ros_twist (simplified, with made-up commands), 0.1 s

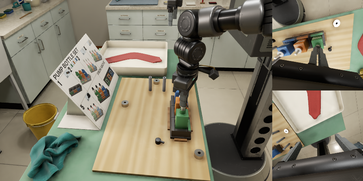R 420 -201 274, 0 0 -100, -31 -95 0, 110. L 440 397 169, 0 0 -100, 51 86 0, 7. Camera 577 1007 668, 4 -81 -59, -100 -3 -4

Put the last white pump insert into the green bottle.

right_twist: {linear: {x: 0.000, y: 0.000, z: 0.000}, angular: {x: 0.00, y: 0.00, z: 0.00}}
right_gripper: {position: 0.110}
left_twist: {linear: {x: -0.001, y: -0.002, z: -0.036}, angular: {x: 0.00, y: 0.00, z: 0.00}}
left_gripper: {position: 0.000}
